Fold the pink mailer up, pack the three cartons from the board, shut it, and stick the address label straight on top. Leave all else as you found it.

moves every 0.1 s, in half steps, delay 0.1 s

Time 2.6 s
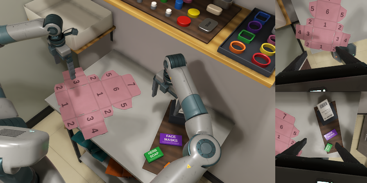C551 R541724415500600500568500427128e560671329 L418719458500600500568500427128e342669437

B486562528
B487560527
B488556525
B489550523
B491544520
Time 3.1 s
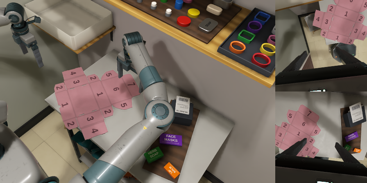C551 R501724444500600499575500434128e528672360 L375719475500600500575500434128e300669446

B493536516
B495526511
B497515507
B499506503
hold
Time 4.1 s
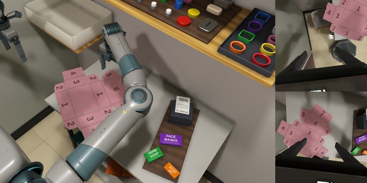C551 R483724456500600500578500437128e510672376 L355719481500600500578500437128e278669450

hold
R503500494500502500500 L504498499502502500500
R503512490500516500500 L517510510510512497500
R506526487500532500500 L535524527519524492500
R508538483500544500500 L549534539526532489500
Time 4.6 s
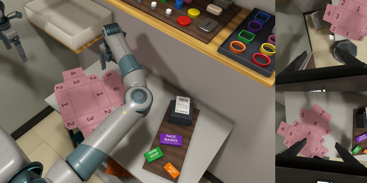C551 R483725455500600499575500434128e510672376 L357720482501600503576501435128e278669450

R512542481500548500500 L559536546528536489500
R510542481502548500500 L563536546528536489500
R511542479502548500500 L565534547528536489500
R509540479500548500500 L565532543530536488500
R509542479500548500460 L566528539530538488460
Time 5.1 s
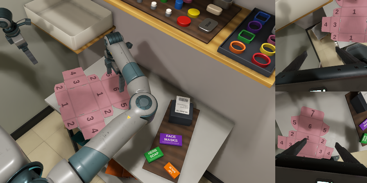C551 R485734452500600500547500412128e515677373 L369728492511597520557511418128e280669452

R509542481500548500460 L566524533530538488460e511518511
R509540479500548500460 L569522529530536488460e512522514
R509540479500548500460 L570520523528536487460e509520511
R509542479500548500460 L570518517528536487460e509510509
R509542479500548500460 L569516513528536487460
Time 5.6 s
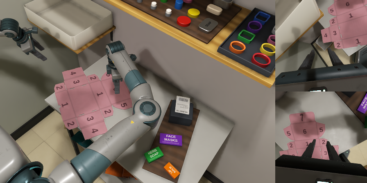C551 R487744448500600500512500401033e518682369 L384734499527590535534525409048e283673455

R507542479500548500500 L570512507530536488460
R507542479502548500500 L568510501530538488500
R507542481502548500500 L569510497528538487500
R507540481500548500500 L566508490528536487500
R505540480500548500500 L566506486528536487500
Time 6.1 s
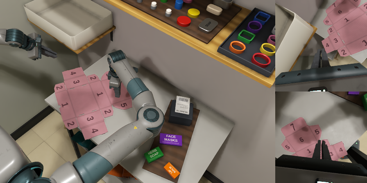C551 R489753444500600500476500403006e522688366 L399738501545578543512542410006e285674456

R505540480500548500500 L565504478528536487500
R505542480500548500500 L562502474528536489500
R505542480500548500500 L561500468530536490500
R502542482500548500500 L557500463530536490500
R502542484502548500500 L556500457528538487500
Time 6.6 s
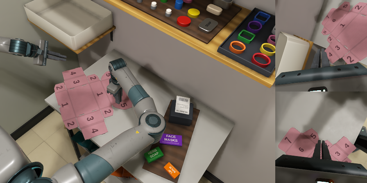C551 R490762440500600499443500418006e524694363 L412739496562565544493560421006e287677458

R500544488502548500500 L553500452528538487500
R499544490502548500500 L549498446528538487500e509512507
R497544492500548500500 L548498440528536489500e511516509
R497544492500548500500 L545498435528536489500e511516509
R497540496500546500500 L539500434526534489500
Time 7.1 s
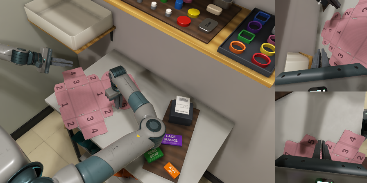C551 R489772438500600500417500443006e525700361 L423739486578551536479576439006e289681459

R497528496500532500500 L527498451519526492500
hold
L503496490
hold
hold
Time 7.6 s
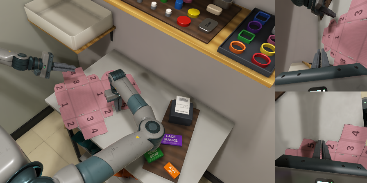C551 R489777438500600500409500459006e524704361 L428739479585544529474583451006e289684460

hold
hold
L500496498
R501496496
hold
L501496496
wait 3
L506494497504504499500
L515486494510510497500
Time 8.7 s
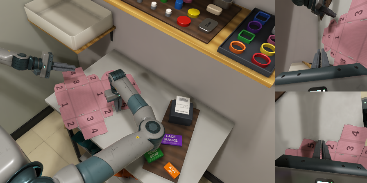C551 R489777438500600500409500459006e524704361 L428739479585544529474583450006e289683460

L530478490519518496500
L542468485529526496500
L553462477537534495500
L563456468547544492500
L568454458555552493500
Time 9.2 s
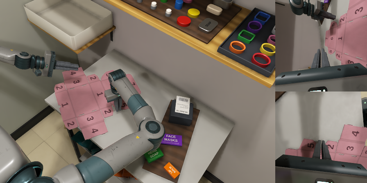C551 R489777438500600500409500459006e524704361 L434735477590538523471590468006e293683462

L569458448564558492500
L568466438569564495500
L564480428577570496500
L557494421583576497500
L547512419587580497500e569502529
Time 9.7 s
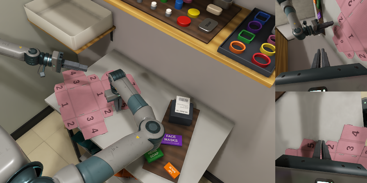C551 R489777438500600500409500459006e524704361 L449727466596529497473593525006e303682468

L536532426589582501500e577510528
L522552436592582504500
L512570453594582506500
Re498504502 L502584472593582510500e582508523
Re498502502 L493590493591580514500e584510519
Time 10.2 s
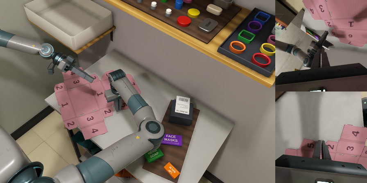C551 R489777438500600500409500459006e524704361 L456735452583543464509553584006e318682473

L486596518587576517500e583512517
Re498498504 L483592540584572519500e581508514
Re498498504 L480584558580568522500e581508511
Re498500504 L481572570575562526500e578508508
L480558580567556527500e572510507
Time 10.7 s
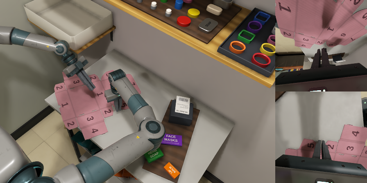C551 R489777438500600500409500459006e524704361 L454755456553576464557500582006e335684477

L481546584561548528500e566510504
L481536582553540527500e562508502
L486524577547534524500e556506501
L487514567540528521500e548504500
L491504555532522518500e540504501
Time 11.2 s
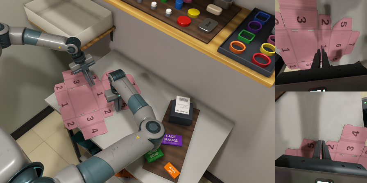C551 R489777438500600500409500459006e524704361 L450765474527595487584483552006e348686477

L491502541524514515500e532504500
Re498502500 L494500528517510510500e524506499
hold
hold
hold
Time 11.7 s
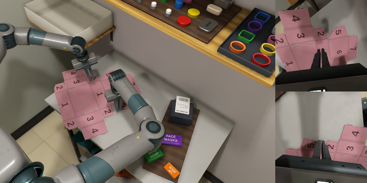C551 R489777438500600500409500459006e524704361 L448766483516599501591484539006e353686477

hold
hold
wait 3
L510508534511498511500
L519518571520496521500
L527526600526496530500
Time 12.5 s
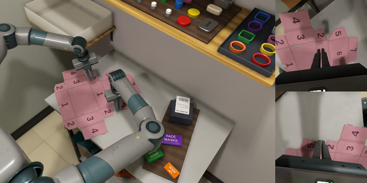C551 R489777438500600500409500459006e524704361 L449767486513599504591486539006e354686477

L530528609528496530500
L528528611530496530500
R499500496 L527528604530494530500
R496512498502502500500 L517536573521496521500
R496528498 L509544537
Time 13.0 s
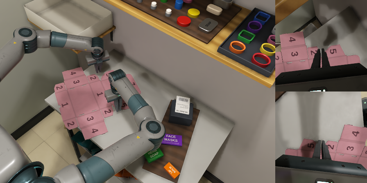C551 R489777438500600500409500459006e524704361 L455774509491597523591499541006e378687473

R498540498 L500548512506500503500
R496540499 L498544502504500501500
R498528500 L498530498
R498516500 L501516494
R494506501 L499506490
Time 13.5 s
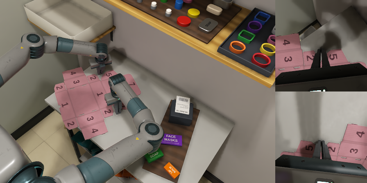C551 R489784438500600500409500460006e523708360 L455783512488596527591500541006e385693470

R496504503500498500500 L500502482500498500500
R514504498500490500500 L503502460498490500500
R541502491500478502500 L506502438498480500500
R567502482500472500500 L508502424494472497500
R584502475500468500500 L511502417489468494500
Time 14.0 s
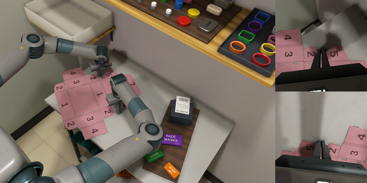C551 R491784438500600500412500453005e523708360 L455783507486595527588500547006e386693470

R586502473502468500500 L515502413483468490497
R586502473500468500500 L517504412478468485500
R584502475500468498500 L517504413476468481507
R582502476500468498500 L515504415476468481500
R582502476500468498500 L515504417478468481500
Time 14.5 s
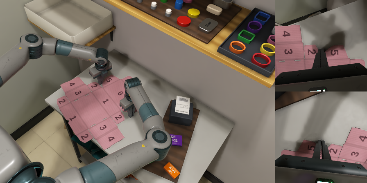C551 R509784433500600500426500433006e530706352 L458784490490599512574499567000e384694471

R577502480500470500500 L516504419478470481500e475514507
R559502483498480498500 L512504441484478486500
L506502467
hold
R504502497500498500500
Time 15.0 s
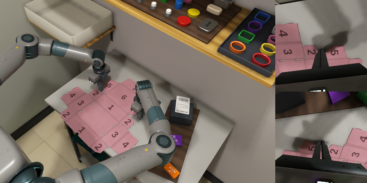C551 R520784430500600500437500422005e533705347 L461784478499600501562500578001e379696472

hold
hold
hold
R503476492 L491480509
R500452488502502500500 L482460518
R471450494511502509500 L467442504
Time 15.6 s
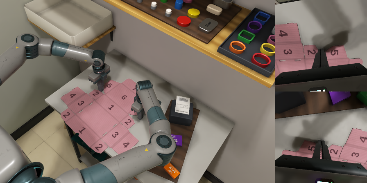C551 R521784430500600500438500422006e534705346 L461784478499600500562500578001e378696472

R436468500520504521540 L455442472500500498500
R413488503524504529540 L448458435502500496500
R407498504526504534540 L445478408507502493540
R402498510528504534534 L450490391509504491540
R406500508528504534500 L444498388509504491540
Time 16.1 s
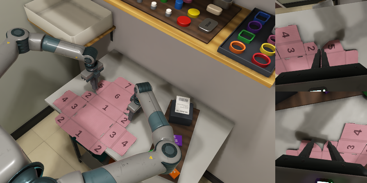C551 R509778430486598513436501423064e537706338 L452774471502600502562497578016e367690475

R408500506528504534500 L444498388509504491540
R408500506528504534500 L442498386509504491534e475498503
R408500506530504534500 L442498386509504493500e486504502
R406500506530504534500 L444498386509504493500e500506500
R409500504528504532500 L444498388509504493500
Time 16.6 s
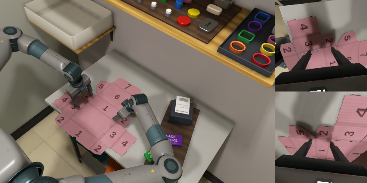C551 R489778432464587533433500425080e538717328 L440774448509599511564486576090e359690477

R415500505526504532500 L444498388509504491500
R439504502519504523500 L450500385509504491500
R468510500 L465502383509504491500
R490524499 L500506387509504493500e610536476
R498534500 L533516399509504493500e630540464
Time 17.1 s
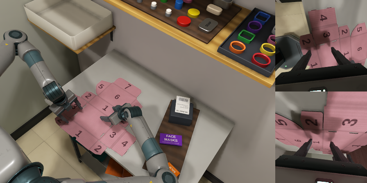C551 R474779433450572547431500427080e536729320 L429774423516597518565476572090e365695475

R500532498 L549546434507504495500e601552465
L548570472e554558473
L539564509
L535534529
L535500529
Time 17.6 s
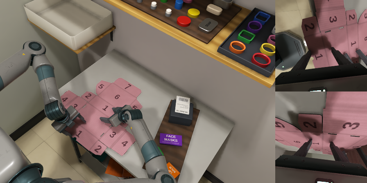C551 R474781433448570548431499428080e535730320 L436783410518596522566472569091e384705469

L529478528
L523458523
L519444523
L516442520500500498500
L516442520498500500500
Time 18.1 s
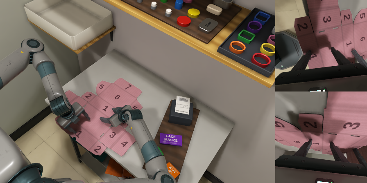C551 R474782433448570549431499427079e535731320 L441779414519596521566472570090e383700470

L520450521496500503500
L523458527493500507500e491456507
L529474538486500514500e487464506
L534488547479500520500e485476506
L543496560480500518500e487486504
